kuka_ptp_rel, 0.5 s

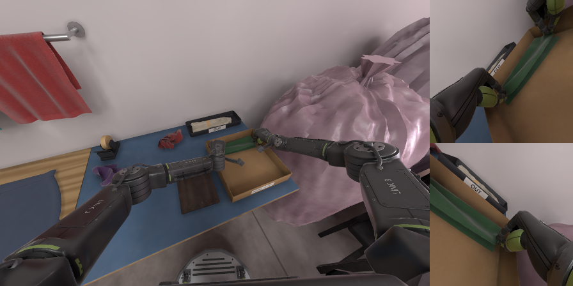R joints 75 38 -116 59 127 7 -30, 684 -268 822, 38 8 -92, 86 32 38, 0, tips 9 42 123, 17 47 124, 6 45 62, -10 43 56, -22 42 51. L joints 58 4 -90 66 -2 -58 81, 612 -56 819, 39 4 -92, -91 18 -38, 0, tips 14 -42 125, 17 -52 126, 6 -45 63, -10 -43 56, -22 -42 51. Torso joints 453. Base. Head -3 46. Camera 105 -6 1423, 69 -3 -72, -5 -100 0

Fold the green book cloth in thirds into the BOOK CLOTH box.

R: PTP_REL {A1 0.40, A2 -0.29, A3 -0.17, A4 -0.35, A5 0.17, A6 -0.35, A7 0.14}
L: PTP_REL {A1 0.50, A2 -0.14, A3 1.12, A4 -0.29, A5 1.24, A6 -0.97, A7 -0.29}
L: SET_thumb({thumb_x 0.8, thumb_y -1.7, thumb_z -0.8})
L: SET_index({index_x 0.1, index_y 2.9, index_z -0.9})
